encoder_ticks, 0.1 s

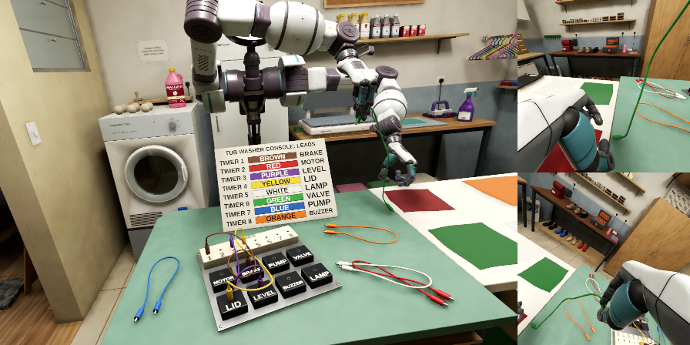R joints 138 -1 -101 99 81 -81 101, 588 287 378, -1 1 -100, 100 0 -1, 0, tips 20 46 153, 24 73 155, 9 56 79. L joints 117 101 -125 126 36 -31 92, 528 460 87, 24 -43 -87, -88 -47 -1, 18, tips 24 -31 133, 26 -85 135, 9 -54 93. Torso joints 511. Base. Camera 1442 -127 536, -93 8 -35, 11 99 -7
3617,2038,903,3170,2970,1131,3200,0,20,46,153,24,73,155,9,56,79,3379,3194,626,3486,2459,1692,3096,18,24,-31,133,26,-85,135,9,-54,93,511,0,0,2048

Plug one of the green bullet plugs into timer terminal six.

3617,2038,904,3170,2970,1130,3200,0,23,66,146,28,52,147,9,56,79,3379,3194,626,3486,2459,1692,3096,27,24,-23,144,23,-97,148,9,-54,92,511,0,0,2048
